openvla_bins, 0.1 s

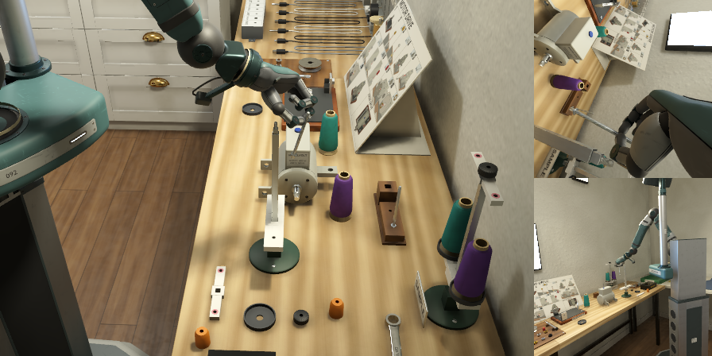R 74 -97 1040, 60 80 5, 57 -47 67, 0, tips 18 36 106, 19 53 108, 7 44 68. Base. Camera 848, 0 -80 -60

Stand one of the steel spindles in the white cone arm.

119 136 140 123 127 118 0 128 128 128 128 127 128 128 128 128 128 128 128
